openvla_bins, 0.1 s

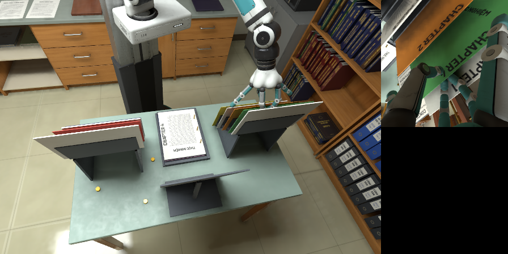R 278 -77 782, 17 82 55, 12 53 -84, 18, tips 0 -17 146, 112 -36 130, 10 14 146, -10 14 147, -112 -37 129. Base. Camera 978, 8 -57 -82

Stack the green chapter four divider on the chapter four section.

128 128 129 128 128 128 29 128 128 128 128 128 128 128 128 128 128 128 128 128 128 128 128 128 128
